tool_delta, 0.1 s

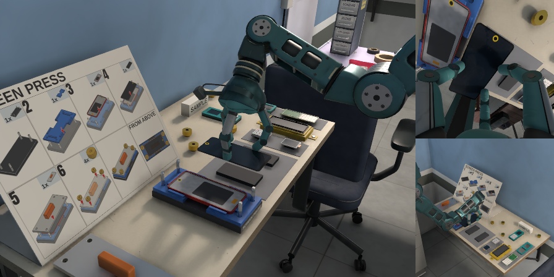R 83 461 795, -1 100 -1, 52 1 85, 68, tips 0 -51 153, 32 19 152, -33 19 152. Base. Camera 1392, 1 49 87, 100 -3 0

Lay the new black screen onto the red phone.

R505446500501500499485t500512499i494496498m508495498 B500500500
